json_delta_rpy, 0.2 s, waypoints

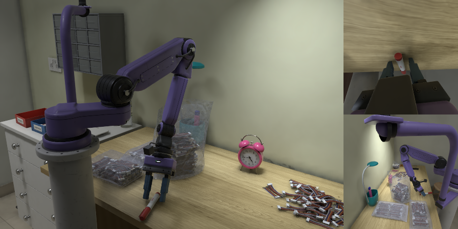R 233 49 20, -22 -50 -84, 92 -39 0, 44. Camera 201 -826 564, 9 95 -30, 100 -10 0

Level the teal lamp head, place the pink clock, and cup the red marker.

{"arm": {"position": {"x": 0.8, "y": 0.0, "z": 0.0}, "rotation": {"roll": 0.2, "pitch": 0.1, "yaw": 0.0}, "grip": 0.00}}
